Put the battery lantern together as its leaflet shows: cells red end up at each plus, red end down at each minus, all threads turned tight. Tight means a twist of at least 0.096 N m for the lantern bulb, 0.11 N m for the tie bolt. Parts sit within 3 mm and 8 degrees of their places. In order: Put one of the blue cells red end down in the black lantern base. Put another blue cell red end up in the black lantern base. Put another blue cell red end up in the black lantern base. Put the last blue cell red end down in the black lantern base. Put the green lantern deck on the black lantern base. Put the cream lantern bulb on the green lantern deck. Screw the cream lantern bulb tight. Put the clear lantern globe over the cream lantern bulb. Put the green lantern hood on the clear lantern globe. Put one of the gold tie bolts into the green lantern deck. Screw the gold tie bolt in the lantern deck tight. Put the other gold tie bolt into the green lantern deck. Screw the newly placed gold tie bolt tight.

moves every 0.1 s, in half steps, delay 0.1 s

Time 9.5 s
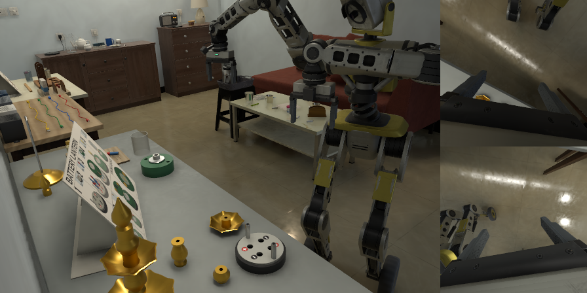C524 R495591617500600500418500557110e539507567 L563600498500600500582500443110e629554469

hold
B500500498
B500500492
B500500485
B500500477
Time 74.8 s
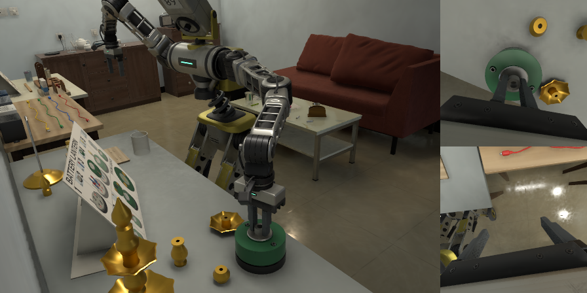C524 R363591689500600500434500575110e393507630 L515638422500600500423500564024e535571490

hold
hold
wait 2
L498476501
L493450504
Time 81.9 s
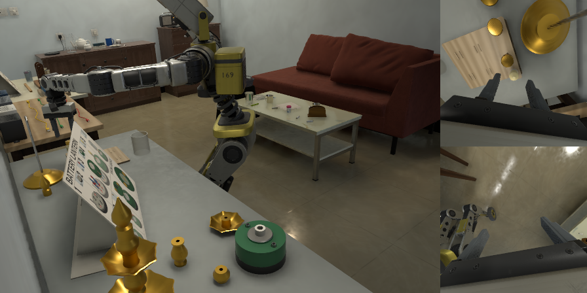C524 R470591755500600500515500599110e444507694 L337627573500600499400500492054e398566533

L497532510502488500500
L500518502
hold
L500500500500500500500
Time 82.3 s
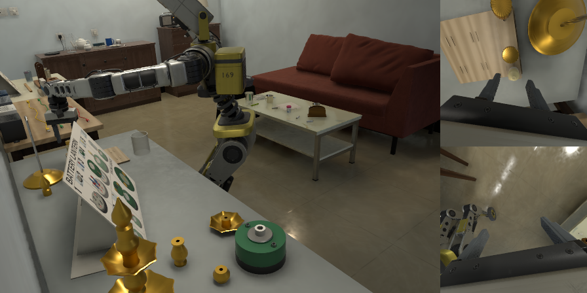C524 R470591755500600500515500599110e444507694 L336633575500600500402500482054e397569537

hold
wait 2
L500512500500500500492
L498528500
L498538500
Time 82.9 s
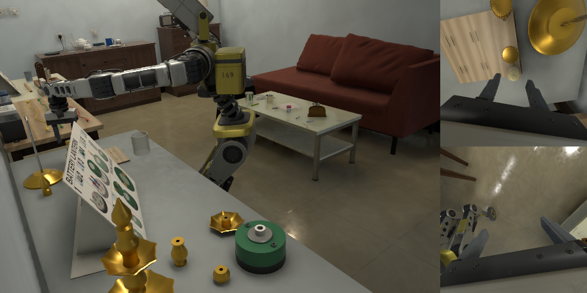C524 R470591755500600500515500599110e444507694 L336634575500600500402500482046e397570537

L500538500
L500532500
L500524500
L500512500
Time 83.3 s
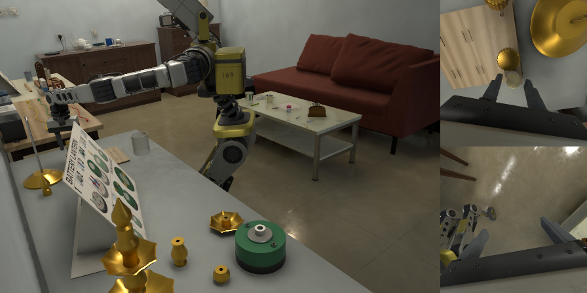C524 R470591755500600500515500599110e444507694 L336642575500600500402500482046e397574539

hold
hold
L500500500500498500460
L500500500500498500460
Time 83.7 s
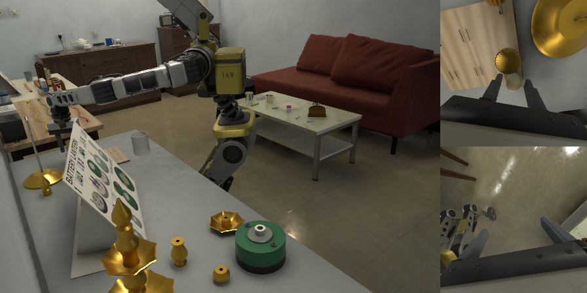C524 R470591755500600500515500599110e444507694 L336644575500600500402500482046e397575539

L500500500500500500464
hold
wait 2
L500480500
L506458499500502500500
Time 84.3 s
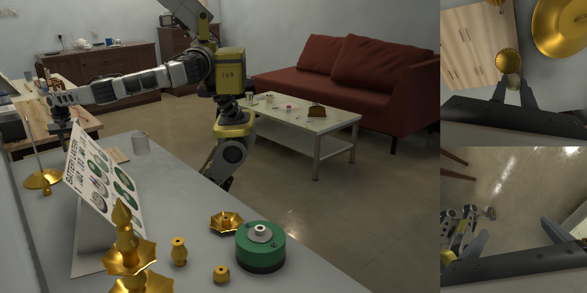C524 R470591755500600500515500599110e444507694 L336644575500600500402500482026e397575539

L535452497500518500500
L568462494500534500500
L593474489498546500500
L607484490498554498500
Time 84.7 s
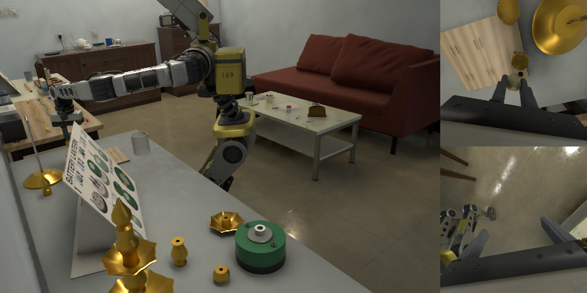C524 R470591755500600500515500599110e444507694 L344635575499600500400499495026e400570530

L613490490500556498500
L613492490500556498500
L613492490500556498500
L611492490498554498500e540486451
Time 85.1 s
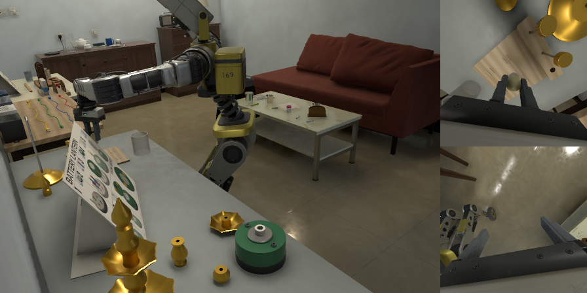C524 R470591755500600500515500599110e444507694 L371631572499600500409499541026e411567511

L598492490498548498500
L580494494500540498500
L557498494500530498500
L539498496500520498500
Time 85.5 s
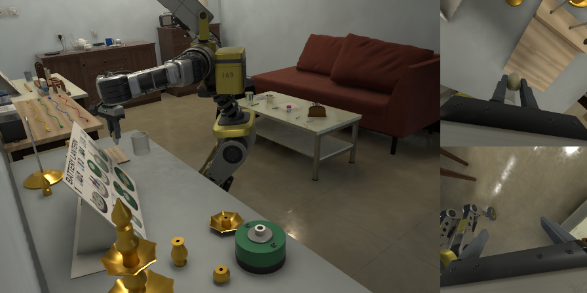C524 R470591755500600500515500599110e444507694 L389630571499600500425499567026e417566505

L520498499
hold
hold
hold
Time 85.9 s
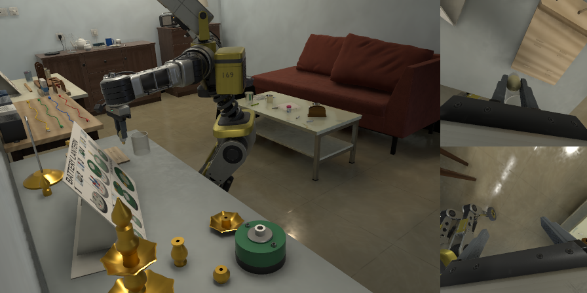C524 R470591755500600500515500599110e444507694 L394629570500600500432500573026e419566503

B500500503
B500500510
B501500521
R498500500 B501500533
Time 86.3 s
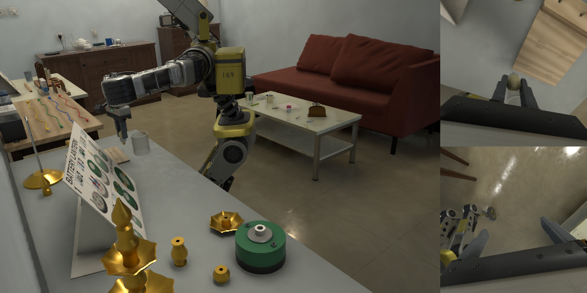C524 R467591755500600500513500599110e443507694 L395629568500600500430500571026e420566502

L500502498 B501500543
B501500552
L500500498 B501500560
R498500499 B501500566
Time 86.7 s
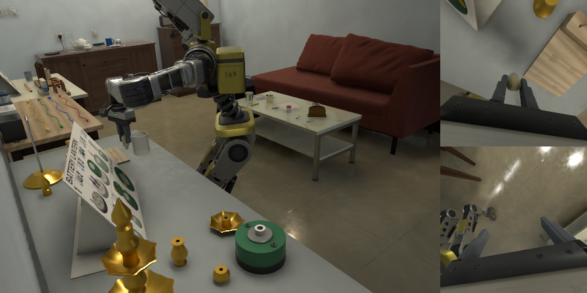C524 R446591750500600500498500600110e432507687 L402630555500600500420500561026e435566494

B502500571
B502500575
B502500577
B501500576
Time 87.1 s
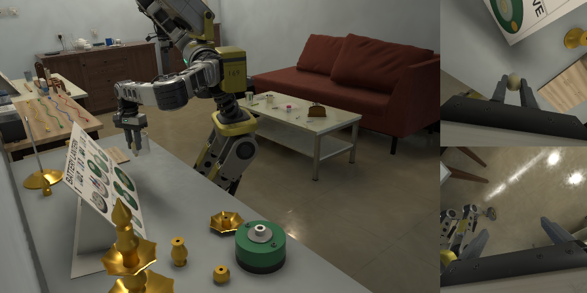C524 R415591737500600500476500597110e417507673 L416630537500600500409500541026e461566485

B501500574
R500500500 B502500571
B502500567
B501501560
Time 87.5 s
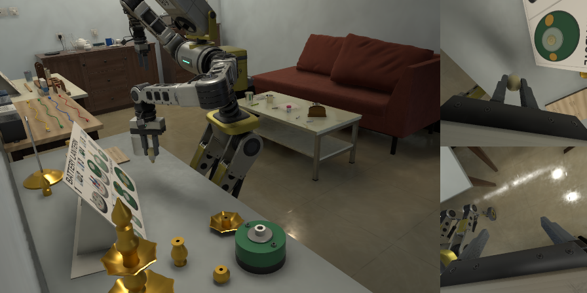C524 R388591717500600500455500589110e404507655 L434630523500600500402500520026e490566483

B501501552
B501500543
R501500502 B501499533
L498500501 B500500522
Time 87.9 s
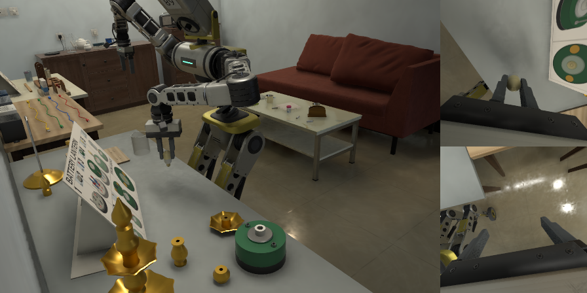C524 R373591701500600500442500581110e398508640 L448630515500600500400500505026e511566484

R501500502 B500500511
R501500502 L498500501
hold
hold
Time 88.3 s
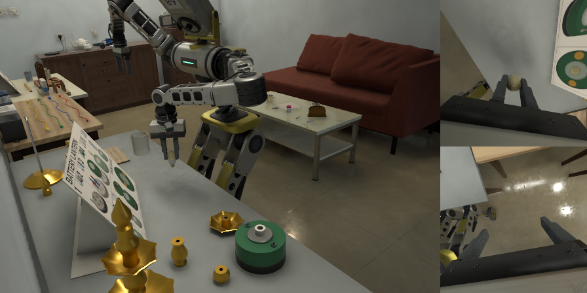C524 R371591698500600500439500580110e396507636 L450630515500600500400500502026e516566486

hold
hold
L502496499500498500500
L509482489500492500500
L517464476500484500500
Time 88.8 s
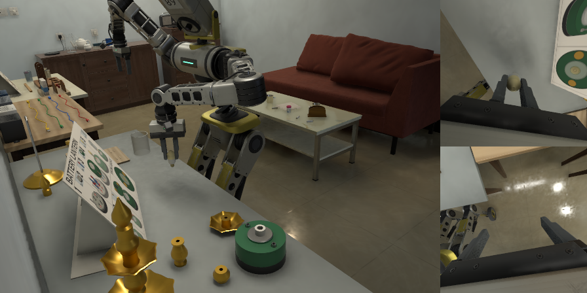C524 R371591698500600500439500580110e396507637 L450629515500600500400500501026e516566486

L528440457500472500500
L539422445500462500500
L545418436500456500500
L549422428500452500500
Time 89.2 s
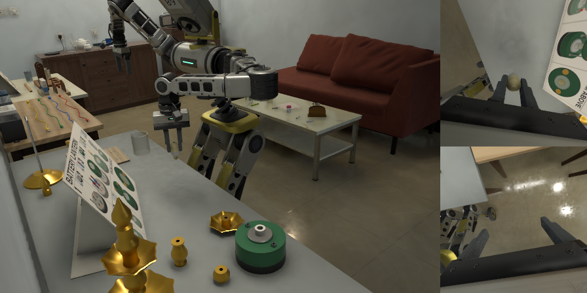C524 R371591698500600500439500580110e396507637 L457617506499600500402499481026e527562487

L553430423500448497500
L556440417500444497500
L562452411500440500500
L565464406500438500500
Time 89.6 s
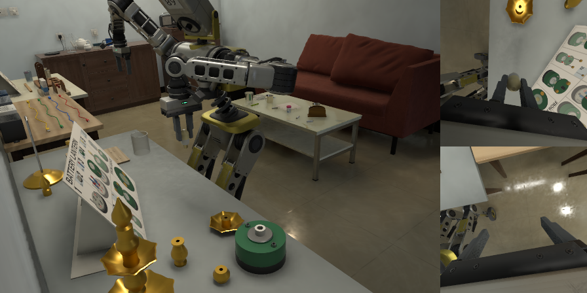C524 R371591698500600500439500580110e396507637 L468601489500600500417500444026e539561491

L567478405499436498500
L566490403499434498500
L568502402499434498500
L568510402499434498500
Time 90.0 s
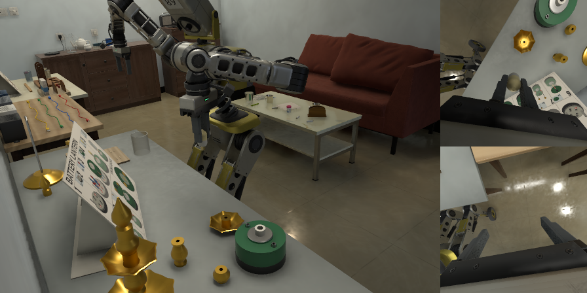C524 R371591698500600500439500580110e396507637 L483595468500600501454500411026e547562495

L566520403499436498500
L564530404497436500500
L561542407497438500500
L559554411499442498500
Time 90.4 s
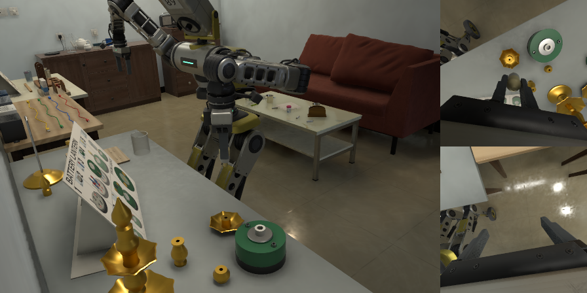C524 R371591698500600500439500580110e396507637 L498599447499600501502501400026e548563496

L554568417499446498500
Re500500500 L549576425496450498500e469500485
L542572435496460498500
L533562449497468500500
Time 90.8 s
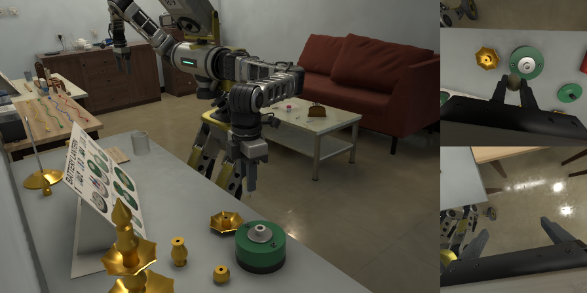C524 R371591698500600500439500580110e396507637 L511613429500600501543501410026e543563493

L517554473499482498500
L503540488499494498500
L499520496
hold
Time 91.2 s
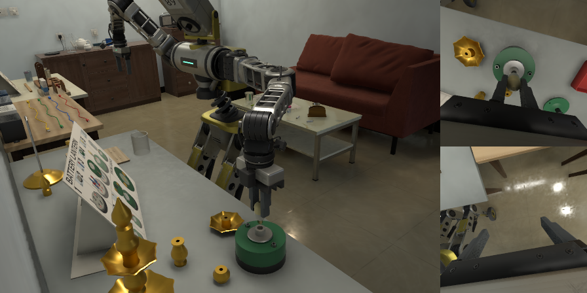C524 R371591698500600500439500580110e396507637 L516624422500600500557500418026e537565490

L498502501
hold
L500500500
hold
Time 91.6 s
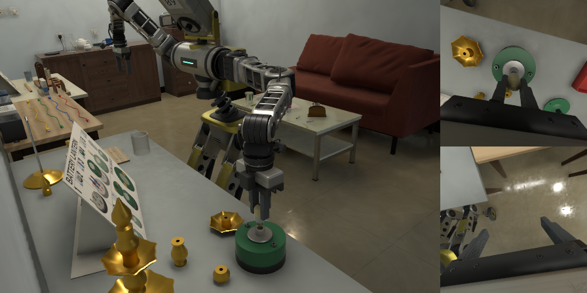C524 R371591698500600500439500580110e396507637 L516625422500600500557500418026e537565490

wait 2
L500504500
L500510500498500501500
L500512500
L502512499
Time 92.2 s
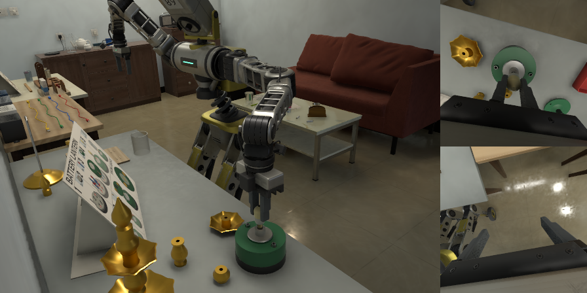C524 R371591698500600500439500580110e396507637 L515627422500600499557500418026e537565490

L500512500
L500510500
L500506500
hold
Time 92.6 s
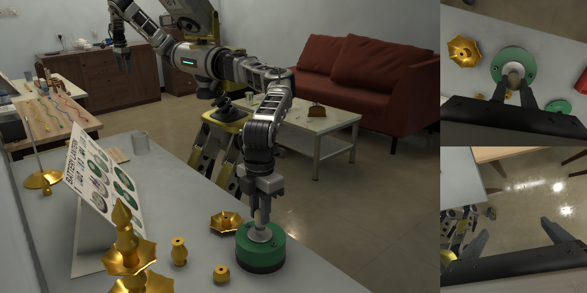C524 R371591698500600500439500580110e396507637 L516629422500600500557500418026e537566490

hold
L500502500500542500500
L500502500500586500500
L500502500499606498500
L500502500499612498500
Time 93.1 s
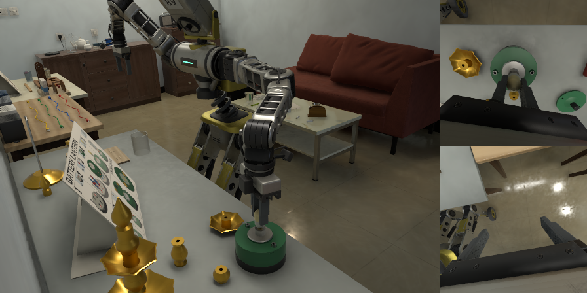C524 R371591698500600500439500580110e396507637 L515629422499600500528500404026e537566490

L502502499500616500500
L502502499500616500500
L500502500497616500500
L500502500497618500500
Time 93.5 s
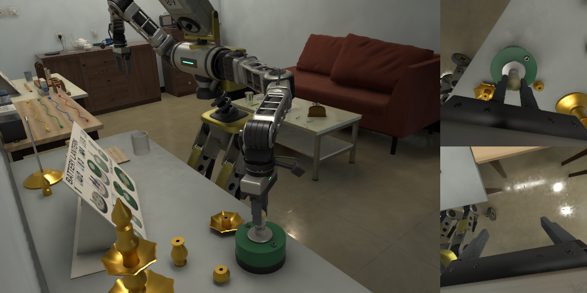C524 R371591698500600500439500580110e396507637 L515629422500600500444500417026e537567490

L500502497500618500500
L500502497500616500500
L499502498498616501500e504492499
L500502500498618501500
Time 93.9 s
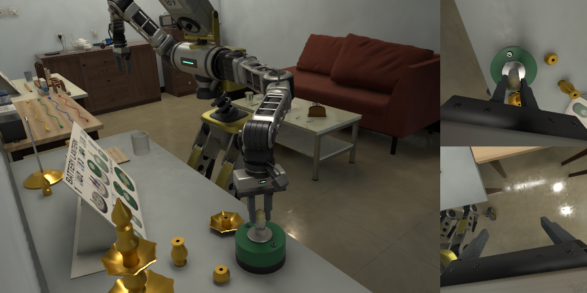C524 R371591698500600500439500580110e396507637 L515629422500600500400500492026e536567490

L500502500498618501500
L500502500500616500500
L500502500500616500500
L500502500500618500500
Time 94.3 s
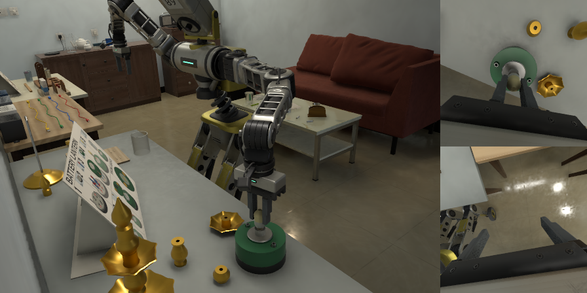C524 R371591698500600500439500580110e396507637 L515629422500600500431500573026e537566490

L500502500500618500500
L500502500500616500500
L500502500500616500500
L500502500500618500500
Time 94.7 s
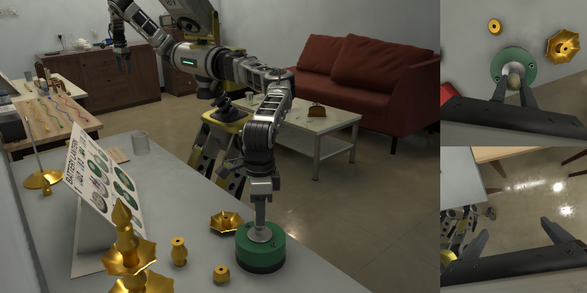C524 R371591698500600500439500580110e396507637 L515629422500600500514500599026e537567490

L500502500500618500500
L500502500500616500500
L500502500498608501500
L500502500498596501500
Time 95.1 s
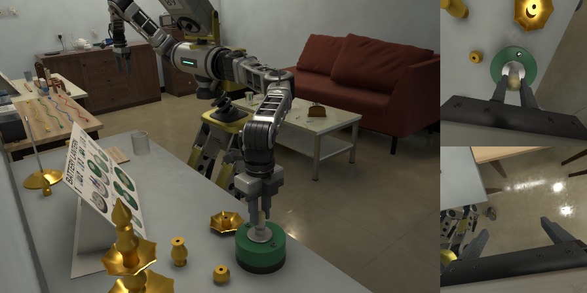C524 R371591698500600500439500580110e396507637 L515629422500600500586500551026e537567490

L499502498500558500500
L499502498500520500500
hold
hold
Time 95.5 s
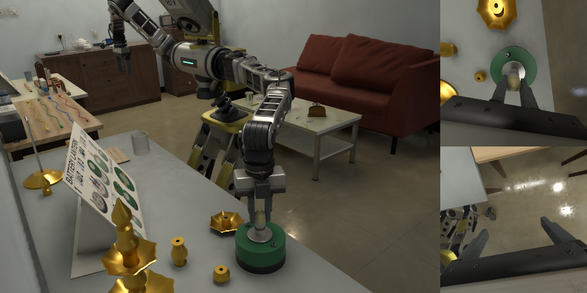C524 R371591698500600500439500580110e396507637 L515629422500600500600500508026e537567490

L500500500498498501511
hold
L502500499500500500500
hold
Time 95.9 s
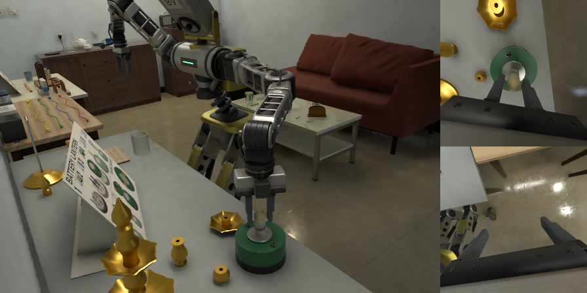C524 R371591698500600500439500580110e396507637 L515629422499600500600501508037e537567490

L500500500500496500500
L500500500500470500500
L500500500500440500500e502492499
L500500500500414500500
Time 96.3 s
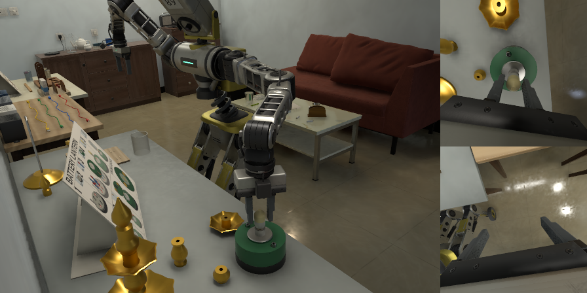C524 R371591698500600500439500580110e396507637 L516629422500600500598500518037e537567490

L499500498500394500500
L500500500500386500500
L500500500500386500500
L500500500501386502500
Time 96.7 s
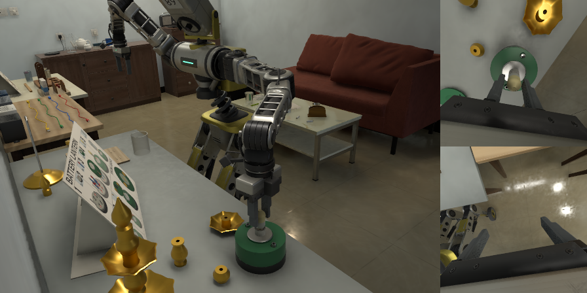C524 R371591698500600500439500580110e396507637 L515629422500600500560500580037e537566490

L500500500501384502500
L500500500500384500500
L500498500500384500500
L500500500500384500500
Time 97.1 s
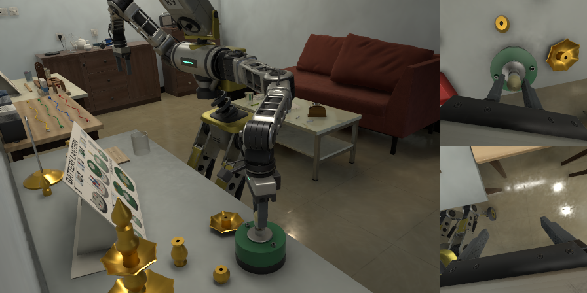C524 R371591698500600500439500580110e396507637 L516629422500600500476500597037e537567490

L500500500500386500500
L500500500500386500500
Re501500502 L500500500500384500500e500492500
L500500500500384500500
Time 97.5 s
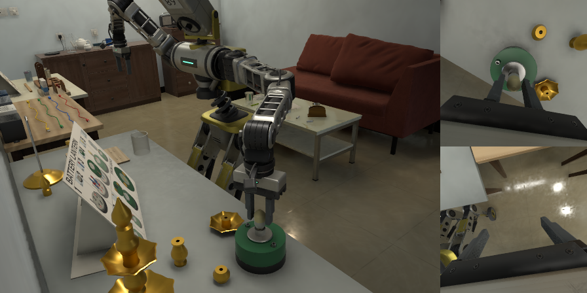C524 R371591698500600500439500580110e396507637 L516629422500600500410500543037e537567490

L500498500500386500500
L500500500501386502500
L500502500501384502500
L500502500500384500500
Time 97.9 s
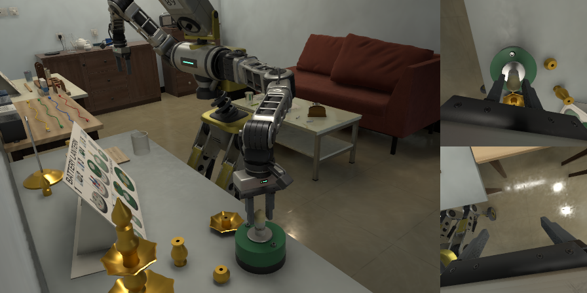C524 R371591698500600500439500580110e397507637 L515629422499600500409499458037e537566490

L500500500500386500500
L500498500500386500500
L500500500501384502500
L500500500501384502500
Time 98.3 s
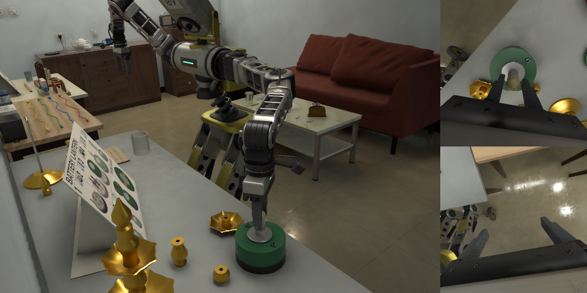C524 R371591698500600500439500580110e397507637 L516629422500600499475499403037e537566490

L500500500502388499500
L500500500502404499500
L500500500500426500500
L500500500500460500500
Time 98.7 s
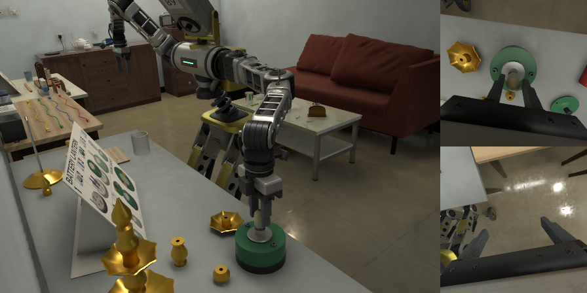C524 R371591698500600500439500580110e397507637 L515629422500600500554500416037e537567490

L500500500500488500500
hold
hold
L500500500500500500463
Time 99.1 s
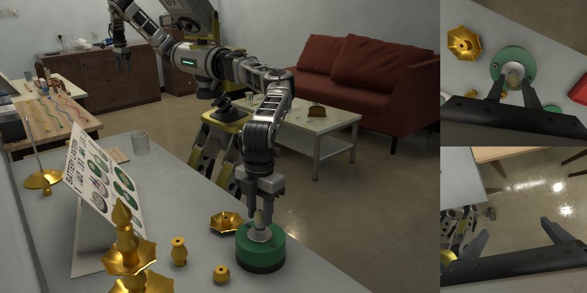C524 R371591698500600500439500580110e397507637 L515629422500600500569500427037e537567490

hold
hold
hold
L500500500500506500500
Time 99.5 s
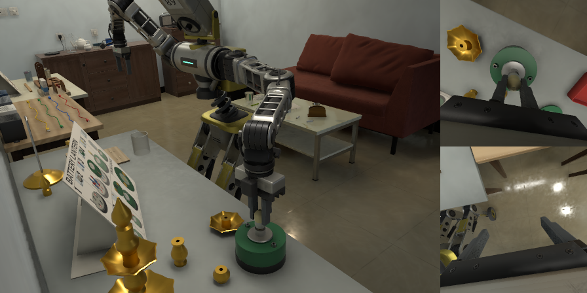C524 R371591698500600500439500580110e397507637 L515629422500600500569500427026e537567490

L498500501500530500500
L498502501500558500500
L498502501500586500500e503494500
L500502500500606500500
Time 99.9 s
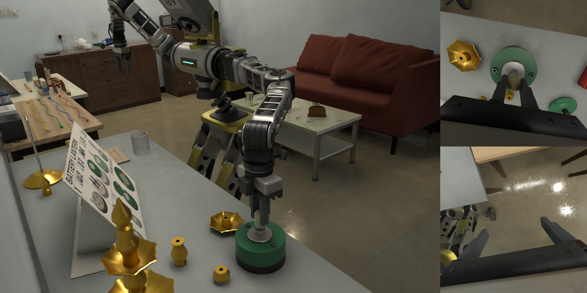C524 R371591698500600500439500580110e397507637 L515629422500600499543499410026e537567490

L500502500500614500500
L500502500500614500500
L500502500500614500500
L500502500500616500500
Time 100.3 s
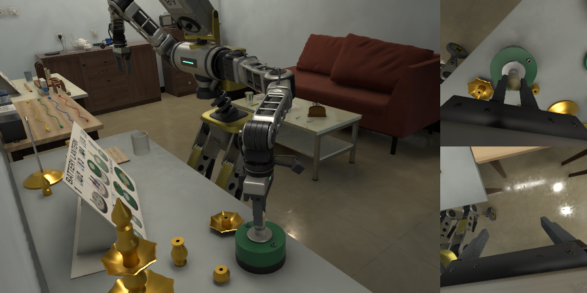C524 R371591698500600500439500580110e396507637 L515629422500600500459500409026e537566490

L500502500500616500500
L500502500499616498500
L500502500499616498500
L500502500500616500500
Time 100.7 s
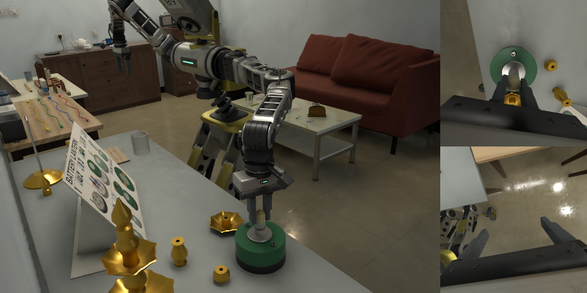C524 R371591698500600500439500580110e396507637 L515629422500600500403500474026e537567490

L500502500500614500500
L500502500500614500500
L500502500500616500500e502494499
L500502500500616500500
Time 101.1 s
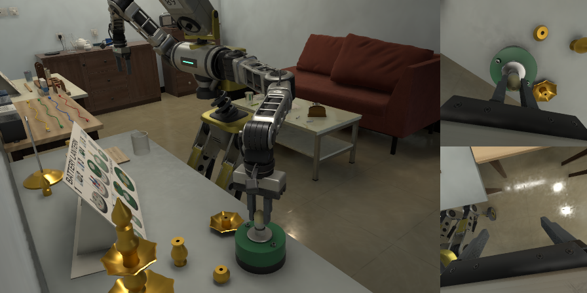C524 R371591698500600500439500580110e396507637 L515629422500600500419500558026e537567490

L500502500500616500500
L500502500498616501500
L500502500498614501500
L500502500499614498500
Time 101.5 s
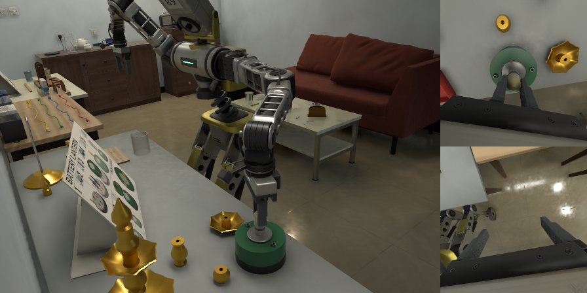C524 R371591698500600500439500580110e397507637 L515629422499600500493500600026e537567490

L500502497499616498500
L500502497500616500500
L499502498498616501500
L500502500498612501500
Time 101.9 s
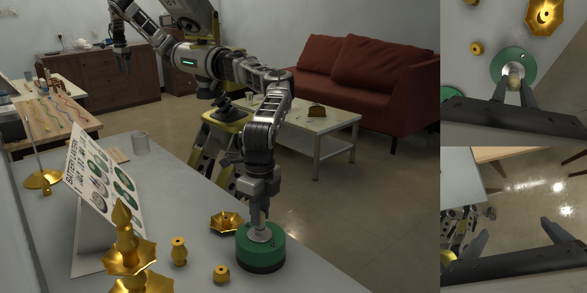C524 R371591698500600500439500580110e397507637 L515630422500600500573500568026e537567490

L500502500498596501500
L499502498500574500500
L499502498500540500500
L500502500498512501500
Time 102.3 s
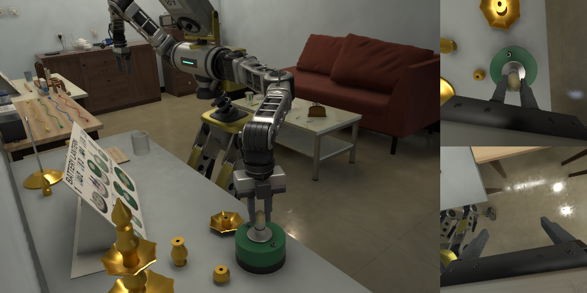C524 R371591698500600500439500580110e397507637 L515630422500600500599500510026e537567490

L500502500498502501500
hold
L500502500500500500511
hold
